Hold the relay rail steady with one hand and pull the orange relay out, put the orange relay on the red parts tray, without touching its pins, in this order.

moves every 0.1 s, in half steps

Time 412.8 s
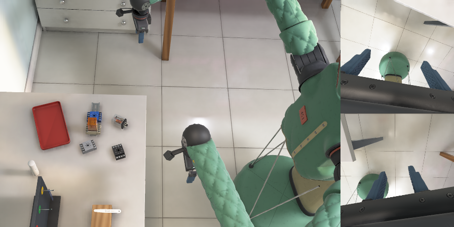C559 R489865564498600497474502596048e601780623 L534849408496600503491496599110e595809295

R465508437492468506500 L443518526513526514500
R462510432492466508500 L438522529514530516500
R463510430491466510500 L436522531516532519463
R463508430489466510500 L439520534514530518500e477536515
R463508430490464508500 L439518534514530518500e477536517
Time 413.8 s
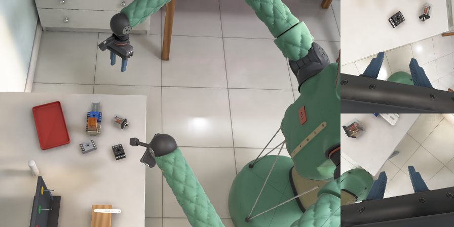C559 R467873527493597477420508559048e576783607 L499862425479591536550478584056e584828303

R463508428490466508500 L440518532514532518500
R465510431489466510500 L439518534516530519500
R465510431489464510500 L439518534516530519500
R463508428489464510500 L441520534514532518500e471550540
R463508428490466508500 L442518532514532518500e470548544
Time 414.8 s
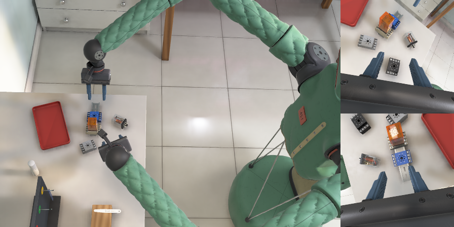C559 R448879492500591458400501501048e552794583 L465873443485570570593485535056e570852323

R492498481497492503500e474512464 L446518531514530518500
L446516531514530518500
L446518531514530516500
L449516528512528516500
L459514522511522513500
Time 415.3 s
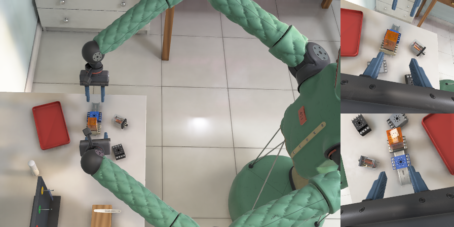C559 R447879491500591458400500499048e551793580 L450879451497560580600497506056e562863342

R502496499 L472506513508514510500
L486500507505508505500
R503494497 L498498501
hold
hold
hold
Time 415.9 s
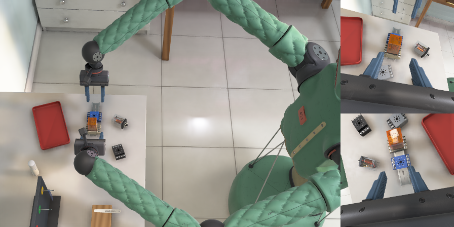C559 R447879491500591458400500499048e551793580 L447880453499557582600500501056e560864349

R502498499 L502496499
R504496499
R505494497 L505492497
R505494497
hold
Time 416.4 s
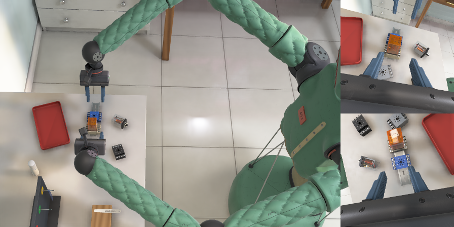C559 R447879490500591458400500499048e551793580 L448880453499557582600500501056e560864349

hold
R498510493e477516471 L502496499
R494528484e470514457 L502498501
R491546473e464510441 L498508514
R490556468e459506427 L494520531
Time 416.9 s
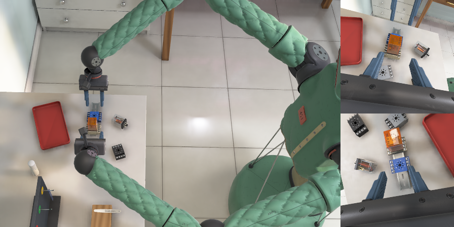C559 R446885487501591458400500499048e548792575 L447880454499557582600500501056e560865350

R494554469e463508430 L490532553499502502500
R498544477e468512440 L491542566
R502528486e475514454 L496538563
R503512495e481516470 L499526543
R505502495e485520479 L502510523
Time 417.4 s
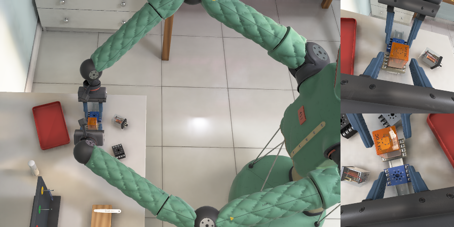C559 R444896482500591457400500499048e544790565 L445891469500557582600500500056e557868363

L504502507500500500500
hold
hold
hold
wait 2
R502494501
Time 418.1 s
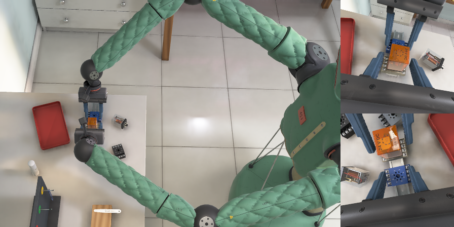C559 R445897482500591458400500499048e544790565 L445891470500557582600500500056e556868364

hold
hold
hold
L502494499
R502494499e489524487 Le492498523
Re491530487 L502494499e492504523
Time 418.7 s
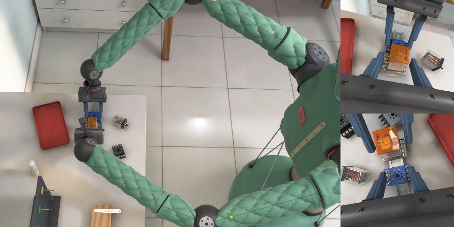C559 R445896482500591458400500499048e544790565 L445891470500557582600500500056e556868363

Re492534490 Le492512523
Re493536488 Le492516523
Re495538488 Le491518520
Re495542488 Le491522520
Re495540488 Le490522522
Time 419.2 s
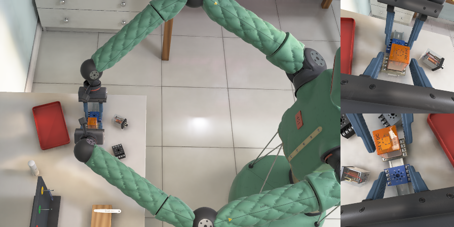C559 R445896482500591458400500499048e546794565 L445891470500557582600500500056e555872363

Re493538488 Le492518523
R502496499e491534487 Le492514523
Re489530487 L502498499
hold
hold
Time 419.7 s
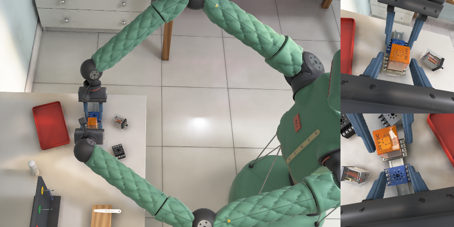C559 R444896482500591458400500499048e547797566 L445891470500557582600500500056e555875362

hold
R503500497e482530489 L504498501
R502504494e482536491 L503500505
R501508496e481540493 L503502505
R502506499e483538495 L503500503
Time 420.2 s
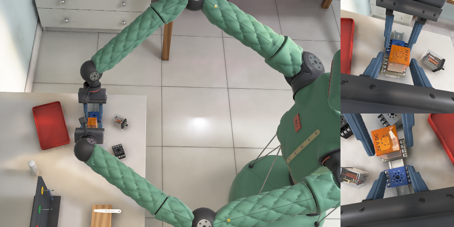C559 R444898482500591458400500499048e547800567 L445892471500557582600500500056e555875363

R502502499e486530492
R502502499502500501500e485526488
Re485524486
R502502499500500500460 L502496499500500500460
R502502499500500500460 L502496499500500500460
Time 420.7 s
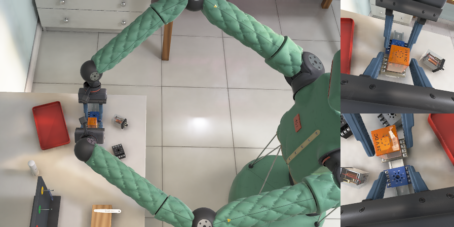C559 R444898482500591458400500499048e546801568 L445892471500557582600500500046e555875363

R502502499500500500460 L502496499500500500460
L502496499500500500465
R502502499500500500490
R502502499502500501490 L502496499500500500500
R502502499502500501490
hold
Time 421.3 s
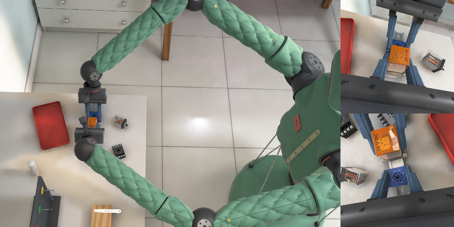C559 R444898482500591458400500499036e546801568 L445892471499557582600500501035e555875363

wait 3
R502510499
R502516499e483538493 L502494499499500502500
R502520499e482546497 L504492499500500508500
R502524499500500500500e483544495 L504490499501500511500
R502526499 L502488499501500496500
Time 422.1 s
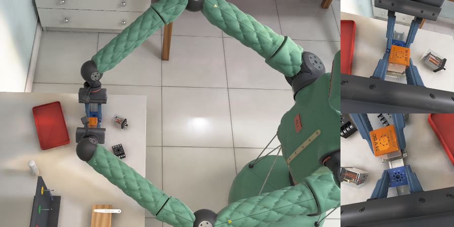C559 R444898482500591458400499499036e546804569 L445892471497558582600504501035e555876362

L499486498501500480500
L502486499501500496500
L506484500502500517500
L505484497501500502500
L499484498501500482500
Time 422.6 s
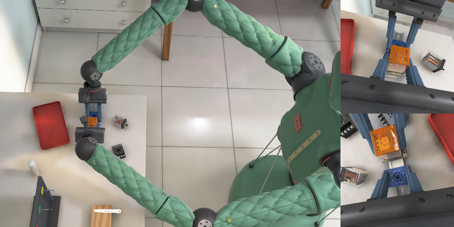C559 R444898482500591457400500499036e546805570 L445891471499558581600500501035e555875363

L502484499501502496500
L507482498504502518500e503502490
L505482495503500503500e498496506
L499482496503500482500
L502482499501502496500
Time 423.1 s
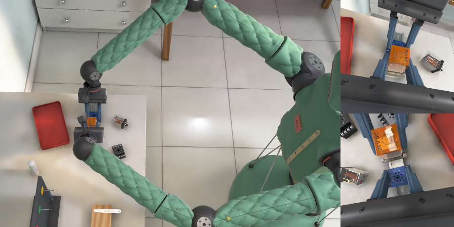C559 R444898482500590457400500499036e546805570 L444891471501558581600497501035e554874365

L509482498502500517500
L505482497503500503500
L499482496503500482500
L502482499503502497500
L509482498504502518500
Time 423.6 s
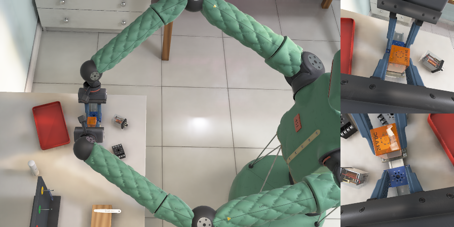C559 R444898482500590457400500499036e546805570 L445891471499558581600501501035e554874364

L505484497503500503500
L499484498503500480500e487480542
L500484500501502488500e491484533
L506486500500500506500e498500506
L505498497500500508500
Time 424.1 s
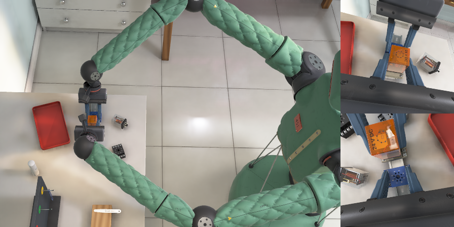C559 R444898482500591457400500499036e546805570 L445888471500558582600499501035e554873364

hold
hold
L502498499
R502524499502500501522 L502496499
R504514499 L501488498
R504502499 L501478498499500502500
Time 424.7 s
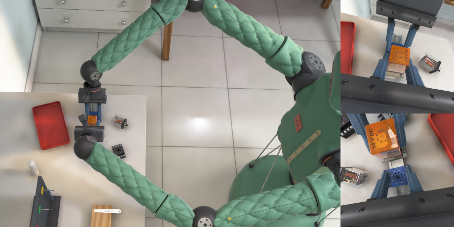C559 R444898482500591457400500499037e546805570 L445888471500558582600500500034e554873364

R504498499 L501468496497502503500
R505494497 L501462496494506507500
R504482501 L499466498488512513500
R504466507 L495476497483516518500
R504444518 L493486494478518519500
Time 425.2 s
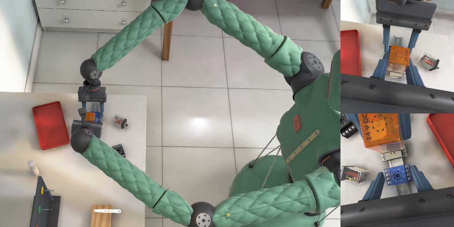C559 R444895483500591458400500499058e547803571 L443882471501564577599508492034e552865366

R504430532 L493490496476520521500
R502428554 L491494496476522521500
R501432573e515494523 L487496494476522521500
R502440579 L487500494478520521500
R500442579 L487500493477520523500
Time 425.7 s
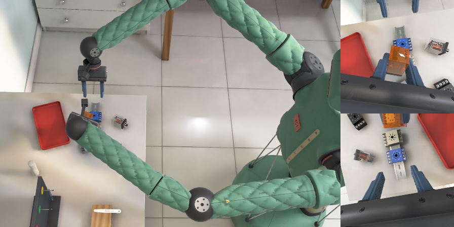C559 R444878498500591458400499499058e555797580 L439881469501580561593522470035e550855375

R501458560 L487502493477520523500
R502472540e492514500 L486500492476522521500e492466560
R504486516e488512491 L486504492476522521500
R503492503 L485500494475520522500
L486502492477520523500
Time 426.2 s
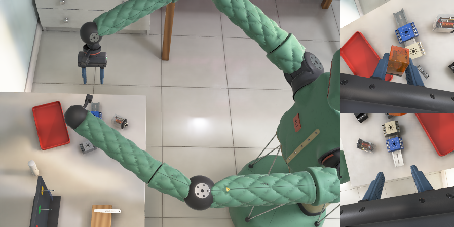C559 R444871508500591458400500499058e558796584 L435883468494590542579530446035e549846382

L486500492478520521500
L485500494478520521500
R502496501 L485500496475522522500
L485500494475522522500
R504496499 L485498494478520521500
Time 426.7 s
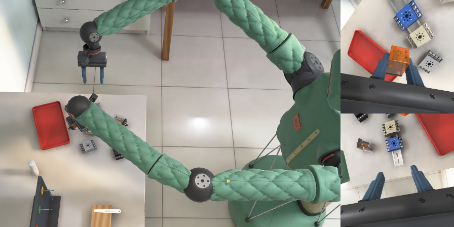C559 R444871508500591458400500499058e558796584 L430884467482595524560530426035e548842387

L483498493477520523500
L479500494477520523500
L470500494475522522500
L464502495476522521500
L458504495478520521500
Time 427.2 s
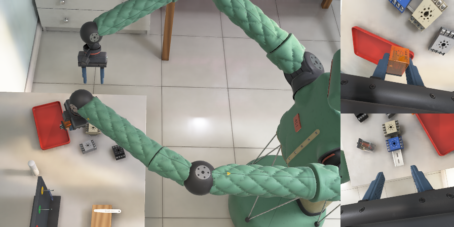C559 R444871508500591458400500499058e558796585 L422885466467594509538521410035e548839393

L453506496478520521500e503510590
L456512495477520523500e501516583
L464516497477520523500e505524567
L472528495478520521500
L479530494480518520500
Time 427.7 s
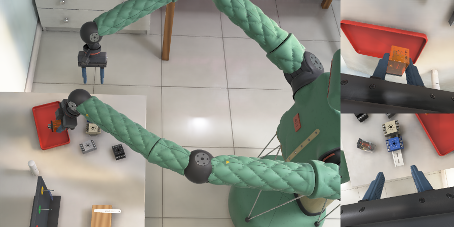C559 R444871508500591458400500499058e558796584 L410890465450587497517506402035e548840403

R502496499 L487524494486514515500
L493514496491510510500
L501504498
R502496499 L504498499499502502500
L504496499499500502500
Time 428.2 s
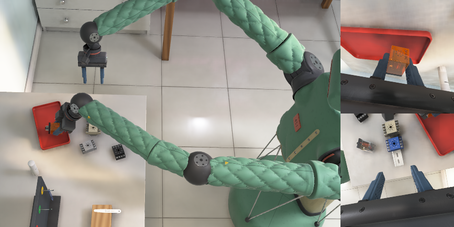C559 R444872508500591458400500499058e558796584 L407895465443582495509500400035e548842402

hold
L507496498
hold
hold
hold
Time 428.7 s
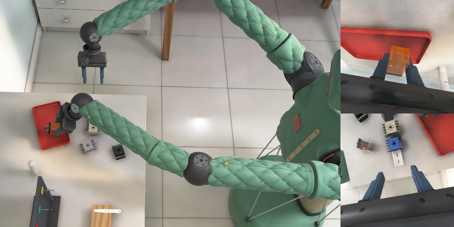C559 R444872508500591458400500499058e558796584 L407895465443582495509500400035e548842402

hold
L507496498501506496500
L507498496501514490500
L510502492500522484500
L515506491499526481500
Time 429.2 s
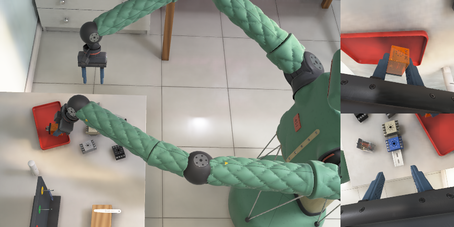C559 R444872508500591458400500499058e558796584 L408896464450587501497499400035e548844403

L515512491500520484500
L512520493501514490500
L509518496
L509512496
L509502498500500500500
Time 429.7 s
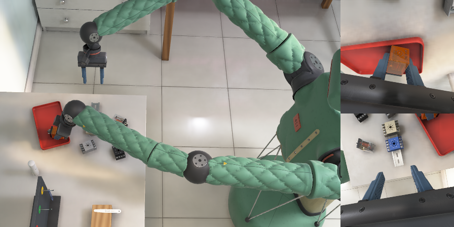C559 R444872508500591458400500499058e558796584 L409901463456590505488500401034e548847405

hold
hold
hold
L509494496500500500524
hold
hold
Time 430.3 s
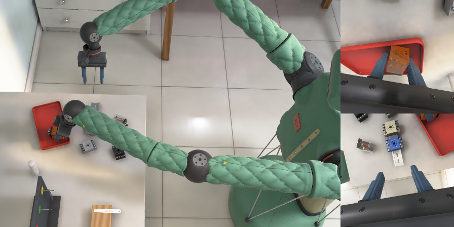C559 R444872508500591458400500499058e558796584 L409901463457590505488500401051e548847406

L507496498
L507494498
L511488497
L514476495
L514458495
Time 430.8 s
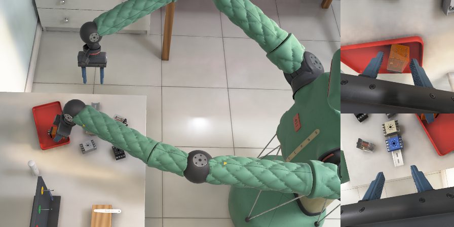C559 R444872508500591458400500499058e558796584 L409899463457590505488500401058e548846405

L517438498
L519420497e504468518
L520406495e504460518
L519406497e505462526
L519420497
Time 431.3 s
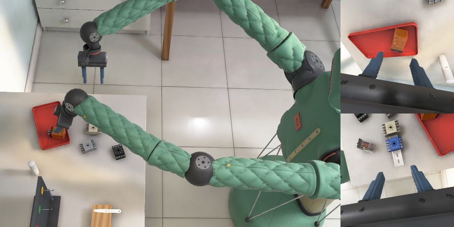C559 R444872508500591458400500499058e558795585 L413879463457590505488500401058e548835398

L514436495
L509456496
L507478498
hold
hold
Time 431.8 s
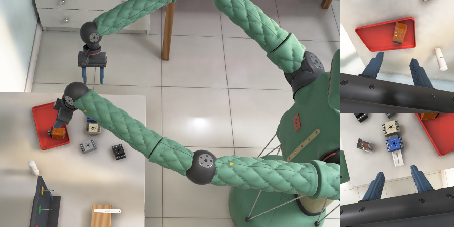C559 R444872508500591458400500499058e558796584 L414870463457590505488500401058e549830398

hold
hold
hold
hold
hold
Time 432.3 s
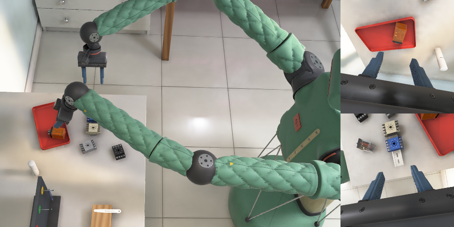C559 R444872508500591458400500499058e558796584 L414870463457590505488500401058e549830397

hold
hold
hold
hold
hold
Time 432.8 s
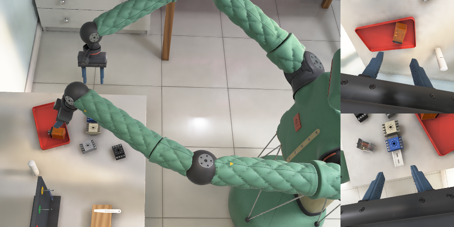C559 R444872508500591458400500499058e558796584 L414870463457590505488500401058e549830397

done
